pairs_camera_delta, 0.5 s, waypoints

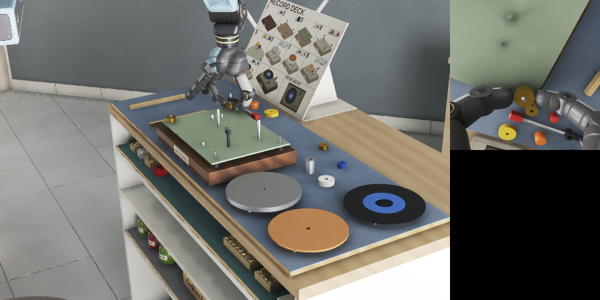R 14 -120 1951, 4 90 43, -73 -26 63, 27, tips 0 -27 157, 30 124 157, 0 24 160, -30 123 158. Base. Camera 795, -4 -90 -42

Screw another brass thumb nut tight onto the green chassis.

position x=+1 y=-1 z=+0 rotation rx=+0.0 ry=+5.8 rz=+2.6 grip=-7 thumb thumb_x=+0 thumb_y=+2 thumb_z=+0 index index_x=+0 index_y=+0 index_z=-1 middle middle_x=+0 middle_y=-5 middle_z=-1 ring ring_x=+0 ring_y=+1 ring_z=-1 | base forward=+0 left=+0 turn_left=+0.0
